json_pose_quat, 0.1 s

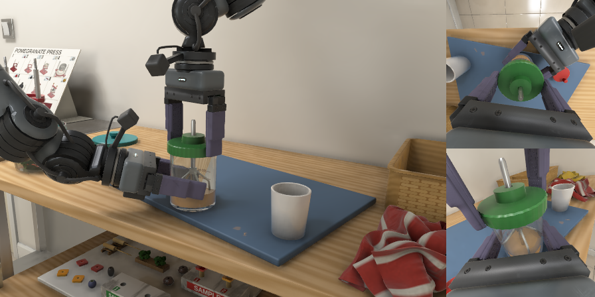R 281 135 53, 60 76 -23, 79 -62 0, 81. L 279 134 121, 0 0 -100, -100 4 0, 87. Base. Camera 724 -308 275, -63 74 -25, 75 66 3
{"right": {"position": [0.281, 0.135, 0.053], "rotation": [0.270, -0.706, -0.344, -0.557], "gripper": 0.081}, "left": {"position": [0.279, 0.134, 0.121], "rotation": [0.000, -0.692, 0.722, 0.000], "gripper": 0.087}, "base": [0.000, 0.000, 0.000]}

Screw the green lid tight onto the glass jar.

{"right": {"rotation": [0.271, -0.706, -0.345, -0.556], "gripper": 0.062}, "left": {"position": [0.279, 0.134, 0.119], "rotation": [0.000, -0.574, 0.819, 0.000], "gripper": 0.070}}
